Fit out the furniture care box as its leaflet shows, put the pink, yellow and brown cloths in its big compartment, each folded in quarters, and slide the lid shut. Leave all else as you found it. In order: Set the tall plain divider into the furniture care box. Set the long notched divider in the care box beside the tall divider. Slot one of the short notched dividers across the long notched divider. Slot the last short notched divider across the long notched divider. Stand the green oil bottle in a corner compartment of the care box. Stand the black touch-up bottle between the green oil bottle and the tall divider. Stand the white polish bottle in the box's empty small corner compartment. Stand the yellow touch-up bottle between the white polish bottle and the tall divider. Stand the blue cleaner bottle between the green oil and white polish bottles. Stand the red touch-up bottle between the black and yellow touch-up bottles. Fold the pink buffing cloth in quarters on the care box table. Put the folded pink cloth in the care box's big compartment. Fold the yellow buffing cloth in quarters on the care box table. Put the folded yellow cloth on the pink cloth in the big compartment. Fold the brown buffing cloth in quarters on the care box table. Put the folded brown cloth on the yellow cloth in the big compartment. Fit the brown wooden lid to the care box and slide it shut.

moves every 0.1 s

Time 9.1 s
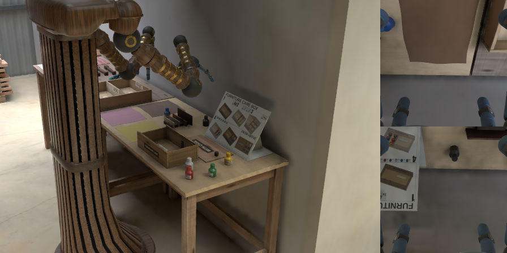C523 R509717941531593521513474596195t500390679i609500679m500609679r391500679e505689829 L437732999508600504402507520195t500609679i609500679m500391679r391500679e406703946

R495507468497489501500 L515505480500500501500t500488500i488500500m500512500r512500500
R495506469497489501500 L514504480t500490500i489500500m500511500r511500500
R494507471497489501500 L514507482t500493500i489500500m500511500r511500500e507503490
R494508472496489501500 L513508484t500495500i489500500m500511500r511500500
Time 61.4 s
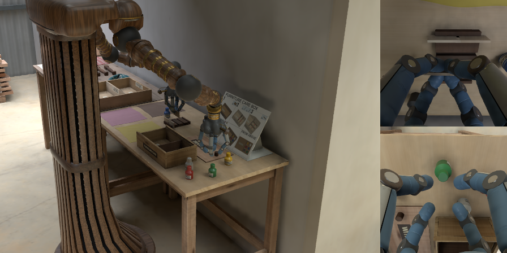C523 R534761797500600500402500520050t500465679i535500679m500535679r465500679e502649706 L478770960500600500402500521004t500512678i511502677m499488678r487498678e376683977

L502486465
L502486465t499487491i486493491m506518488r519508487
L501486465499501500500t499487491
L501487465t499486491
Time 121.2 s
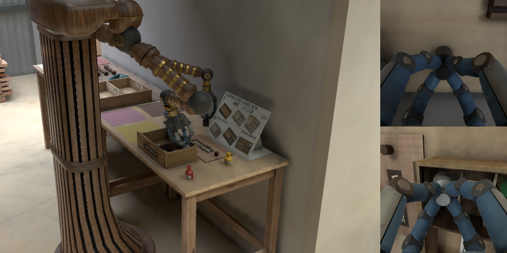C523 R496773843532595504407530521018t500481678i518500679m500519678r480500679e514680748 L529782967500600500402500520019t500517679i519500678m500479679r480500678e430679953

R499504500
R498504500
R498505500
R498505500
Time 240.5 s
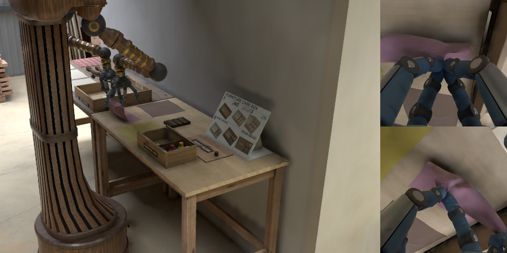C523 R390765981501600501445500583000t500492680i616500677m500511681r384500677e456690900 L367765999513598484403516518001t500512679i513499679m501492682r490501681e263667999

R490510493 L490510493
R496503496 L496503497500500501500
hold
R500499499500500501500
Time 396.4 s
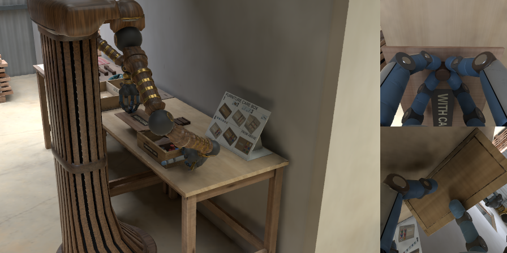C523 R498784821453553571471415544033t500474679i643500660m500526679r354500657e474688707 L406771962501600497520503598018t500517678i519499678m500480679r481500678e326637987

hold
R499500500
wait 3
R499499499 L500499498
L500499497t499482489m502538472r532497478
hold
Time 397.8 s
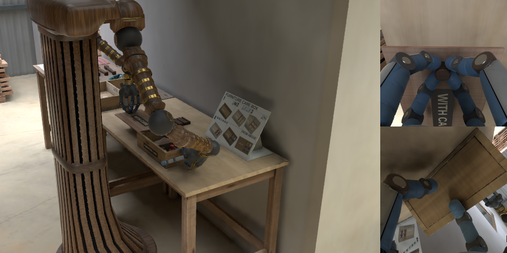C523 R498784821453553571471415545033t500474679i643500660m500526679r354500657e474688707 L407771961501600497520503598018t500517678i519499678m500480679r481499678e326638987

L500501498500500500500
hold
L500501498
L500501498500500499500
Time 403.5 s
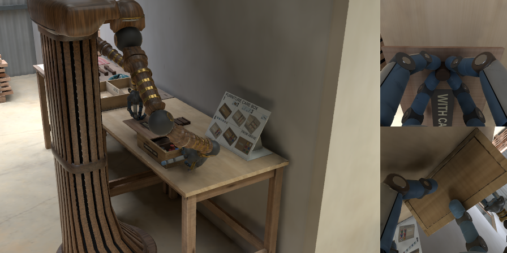C523 R498784821453553571471415544033t500474679i643500660m500526679r354500657e474688707 L423772936501600498520502598018t500517678i519499678m500480679r481499678e343656987

L502499495
L502499495
L502499495
L502499495
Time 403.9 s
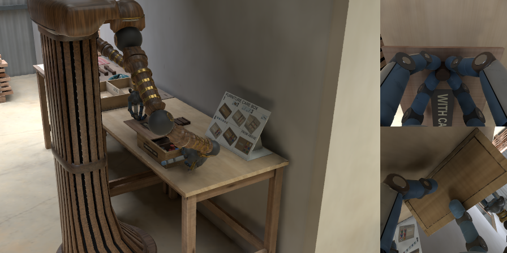C523 R498784821453553571471415544033t500474679i643500660m500526679r354500657e474688707 L424772935501600498520501598018t500517678i519499678m500480679r481499678e345658987

L502500494
L502500494i469496480m501539470
L502499495
L502499495
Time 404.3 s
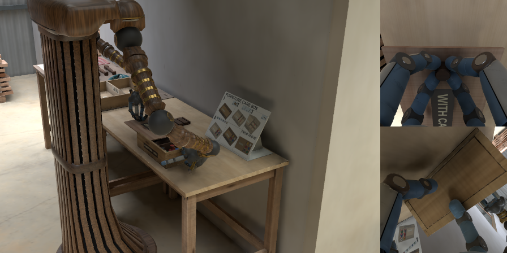C523 R498784821453553571471415544033t500474679i643500660m500526679r354500657e474688707 L426772933501600498520501598018t500517678i519499678m500480678r481499678e346659987

L502499494
L502499494
L502499495
L502499495
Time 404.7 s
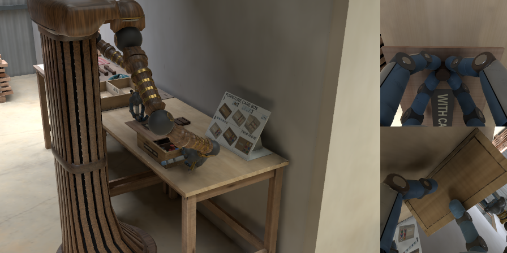C523 R498784821453553571471415544033t500474679i643500660m500526679r354500657e474688707 L427772930501600498520501598018t500517678i519499678m500480678r481500678e348661986

L502499495
L502499495
L502499494
L502499494
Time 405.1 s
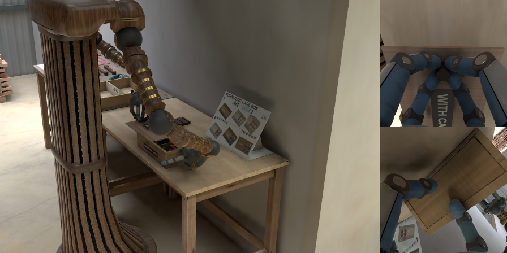C523 R498784821453553571471415544033t500474679i643500660m500526679r354500657e474688707 L428772928501600498520501598018t500517678i519499678m500480678r481499678e350662986

L502499495
L502499495
L502500495
L502500495
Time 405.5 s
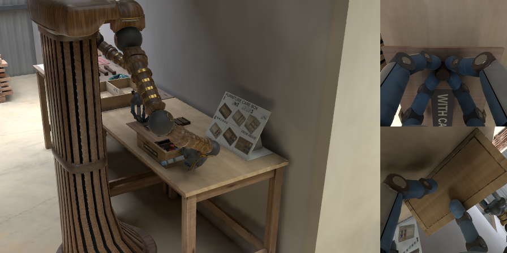C523 R498784821453553571471415544033t500474679i643500660m500526679r354500657e474688707 L430772926501600498520501598018t500517678i519499678m500480678r481500678e352664986

L502499495
L502499495
L503499495
L503499494
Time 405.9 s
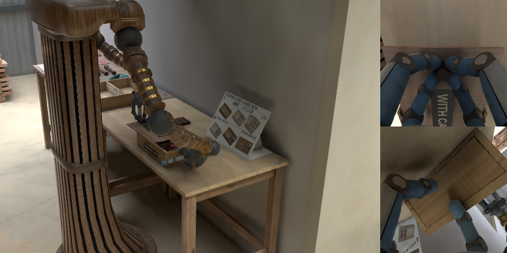C523 R498784821453553571471415544033t500474679i643500660m500526679r354500657e474688707 L431772924501600498520501598018t500517678i519499678m500480678r481499678e354665985

L502499494
L502499495
L502499495
L502499495
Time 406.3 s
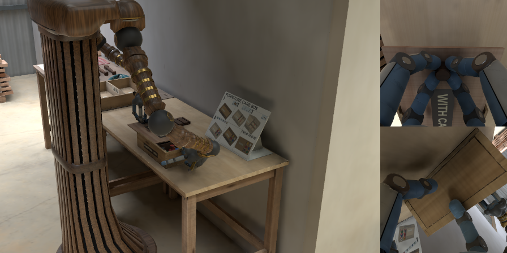C523 R498784821453553571471415544033t500474679i643500660m500526679r354500657e474688707 L433772922501600498520501598018t500517678i519499678m500480678r481499678e356666985

L502499495e502506497
L502500495
L502500495
L502499495
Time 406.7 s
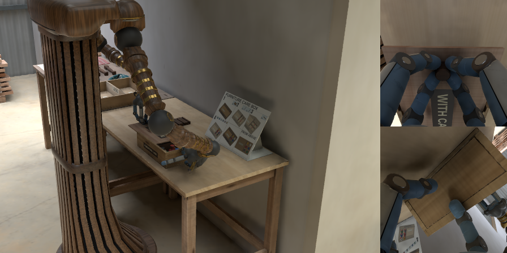C523 R498784821453553571471415544033t500474679i643500660m500526679r354500657e474688707 L434772920501600498520501598018t500517678i519499678m500480678r481499678e357668984

L502499495
L502499495
L502500495
L502500495
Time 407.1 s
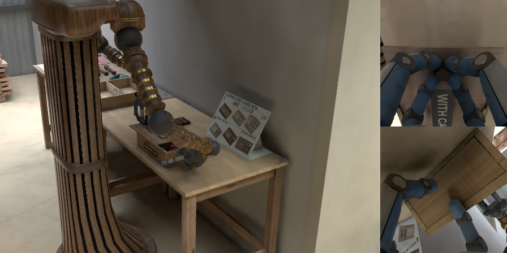C523 R498784821453553571471415544033t500474679i643500660m500526679r354500657e474688707 L435772918501600498520501598018t500517678i519499678m500480678r481500678e360670983

L502499494
L502499494
L502500495
L502500495
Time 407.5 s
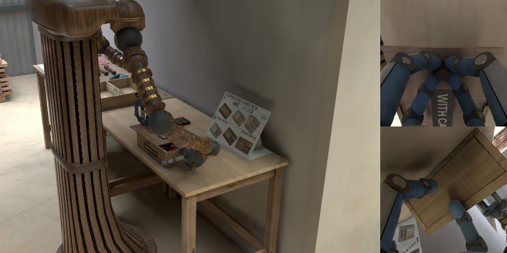C523 R498784821453553571471415544033t500474679i643500660m500526679r354500657e474688707 L437772916501600498520501598018t500517678i519499678m500480678r481500678e362671983

L502499495
L502499495
L502500495
L502500495
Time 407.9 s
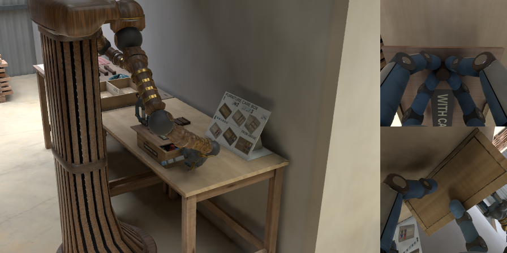C523 R498784821453553571471415544033t500474679i643500660m500526679r354500657e474688707 L438772914501600498520501598018t500517678i519499678m500480678r481500678e364673982

L502500495t500483490i469496479m502539469r531497479
L502500495
L502500494
L502500494
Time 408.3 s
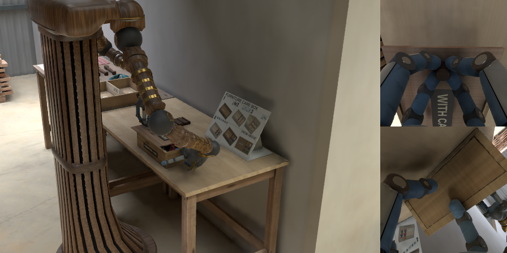C523 R498784821453553571471415544033t500474679i643500660m500526679r354500657e474688707 L439772912501600499520501598018t500517678i519500678m500480678r481500678e366674981

L503500494
L503500494
L502500495
L502500495
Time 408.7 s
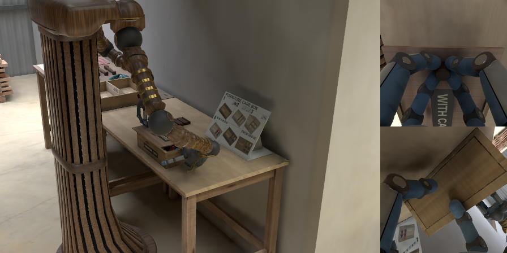C523 R498784821453553571471415544033t500474679i643500660m500526679r354500657e474688707 L441772910501600499520501598018t500517678i519499678m500480678r481500678e368675981

L502500495
L502500495
L502500495
L502500494
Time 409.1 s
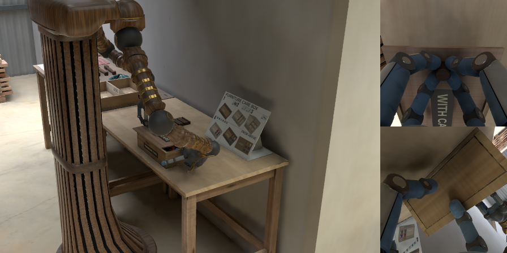C523 R498784821453553571471415544033t500474679i643500660m500526679r354500657e474688707 L442772908501600499520501598018t500517678i519500678m500480678r481500678e370676980

L502500494
L503500494
L503500495
L502500495
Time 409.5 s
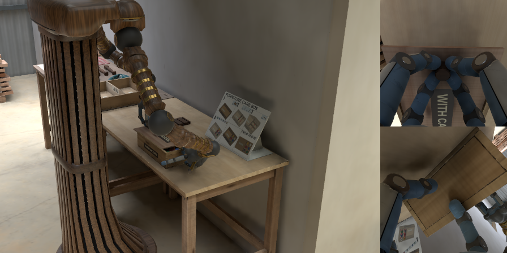C523 R498784821453553571471415544033t500474679i643500660m500526679r354500657e474688707 L444772905501600499520501598018t500517678i519500678m500480678r481500678e372678979

Rm500501500 L502500495
L502500495
L502500495
L502500495
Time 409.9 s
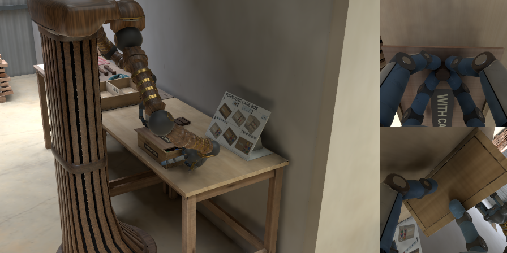C523 R498784821453553571471415544033t500474679i643500660m500526679r354500657e474688707 L445772903501600499520501598018t500517678i519500678m500480678r481500678e374679978

L502500495
L502500494
L502500494e502506495
Rm500502501 L502500495
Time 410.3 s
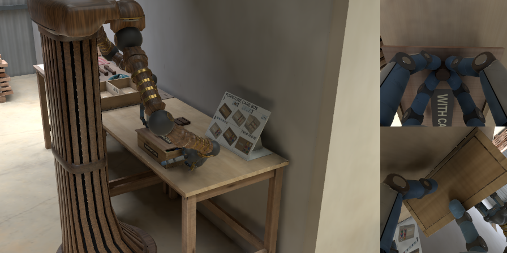C523 R498784821453553571471415544032t500474679i643500660m500526678r354500657e474688707 L446772901501600499520501598018t500517678i519499678m500480678r481500678e376681976

L502500496
L502500495
L502500495
Rm500503501 L501500495
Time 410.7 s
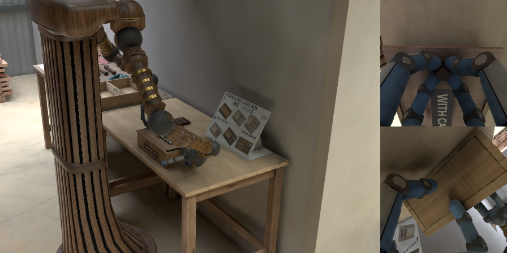C523 R498784821453553571471415544033t500474679i643500660m500526679r354500657e474688707 L448772899501600499520501598018t500517678i519500678m500480678r481500678e378682975

L501500495
L502500495
L502500495
L502500495
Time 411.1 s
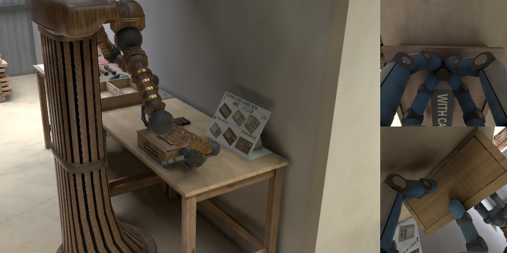C523 R498784821453553571471415544033t500474679i643500660m500526678r354500657e474688707 L449772897501600499520501598018t500517678i519499678m500480678r481500678e380683974

L502500495
L502500496
L501500496
L501500496
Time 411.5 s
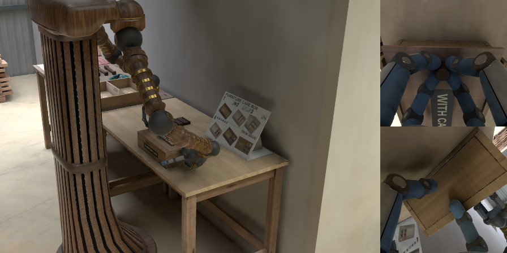C523 R498784821453553571471415544033t500474679i643500660m500526678r354500657e474688707 L450772895501600499520501598018t500517678i519500678m500480678r481500678e382684973

Rm500504502 L501500496
L501500497
L501500497m501539470
L501500497
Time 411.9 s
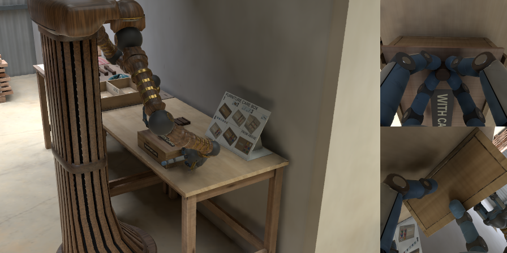C523 R499784821453553571471415544033t500474679i643500660m500527679r354500657e474688707 L451772894501600499520501598018t500517678i519499678m500480678r481500678e383685972

L501500496
L501500496
L501500496
L501500497
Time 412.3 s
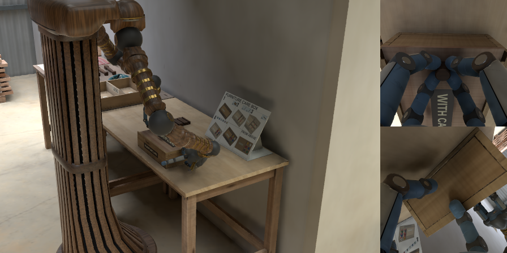C523 R498784821453553571471415544033t500474679i643500660m500527679r354500657e474688707 L452772892501600499520501598018t500517678i519499678m500480678r481500678e385686971

L501500497
L502500497
L502500496
L501500495
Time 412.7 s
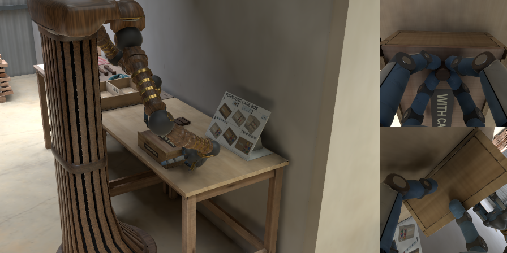C523 R499784821453553571471415544032t500474679i643500660m500526679r354500657e474688707 L453772891501600499520501598018t500518678i519500678m500480678r481500678e386687970

R498500501 L501500495
R499499500 L499499500499500500500
L498500500
Rm500505502
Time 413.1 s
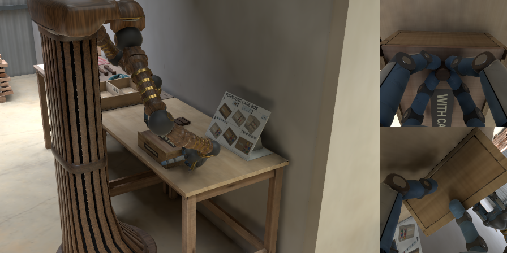C523 R499784821453553571471415544033t500474679i643500660m500526679r354500657e474688707 L453772891500600499520501598018t500518678i519500678m500480678r482500678e386687970

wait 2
Rm499504501
Li470497480m500537472r529497481
R499500500 Lt500492496i485497492m500520489r515498492
Lt500501500i499500500m500501500r501500500
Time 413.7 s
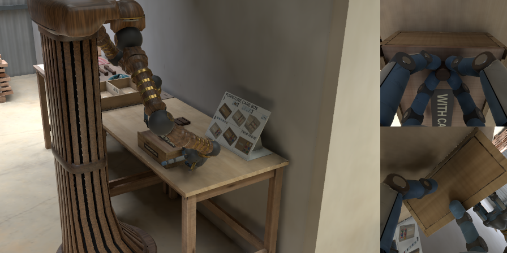C523 R499784820453553571471415544034t500474679i643500660m500527679r354500657e474687707 L453772891500600499520501598019t500518678i519500679m500480679r481500678e386687970

R500499499 Li501500500m500499500r499500500
R500498498 Lt500501500i501500500m500499500r499500500
R501498497m500503501 Lt500501499i502499499m500498499r499499499
R501497496m501499500 Lt500503499i503499499m500497499r497499499
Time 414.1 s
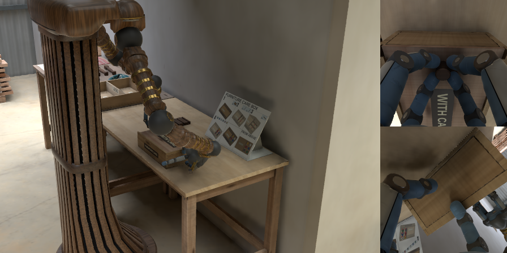C523 R499784819453553571471415544037t500474679i643500660m499530680r354500657e474687707 L453772891500600499520501598024t500520678i522500678m500477679r479500678e386687970

R502496495m501497499 Lt500511500i510499500m500491499r490500499
R502495495 L498499500t500513500i512500500m500491500r490500500
R501496497 Lt500512501i508500501m500495501r493500501
L499499501t500505501i502500501
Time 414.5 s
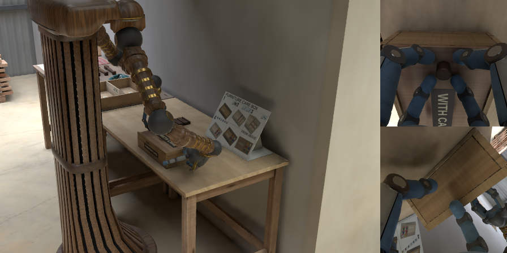C523 R500782818453553571471415544034t500474679i644500660m500527679r354500657e473686705 L453772891500600498520501598045t500534678i532500678m500469679r469500678e386687970

Lt500499501
Lt500498500i497500499m500503499r503500499
Lt500492497i488500495m500512495r512500495
Lt500498500i500501500m500499500r499500500
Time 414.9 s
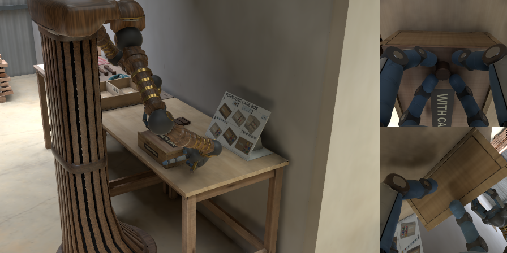C523 R500782818453553571471415544034t500474679i644500660m500527679r354500657e474686705 L453772891500600498520501598034t500529677i525500676m500476676r475500676e386687970

Lr496500502
hold
L498500501
hold
Lt500501500
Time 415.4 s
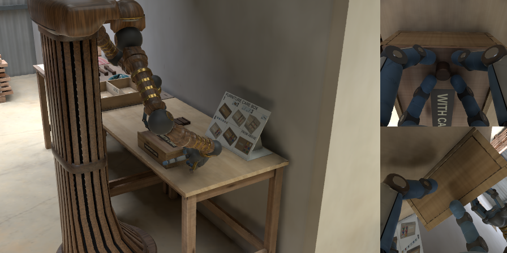C523 R500782818453553571471415544034t500474679i644500660m500527679r354500657e474686705 L453772891501600499520501598042t500530678i531500679m500469679r469500679e386686971

hold
R499499500 L499499500
R500498499 L499498500t500501501
R500495498499500499500 L498495500
R501492497498500499500 L498492501
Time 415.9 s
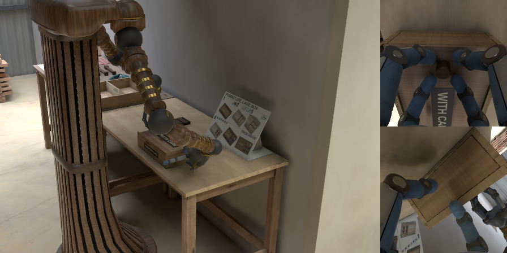C523 R501781817454554570470416545034t500474679i644500660m500527679r354500657e474685705 L453771891501600498520501598043t500531679i531500679m500469679r469500679e386686971

R502489495498500499500 L499489501
R503486494497500498500 L499486500
R504484492496500497500e507482489 L498483500t500503499i503500500m500497500r496500500
R504483492496500497500e508481490 L498483500t500508499i509500500m500491500r491500500
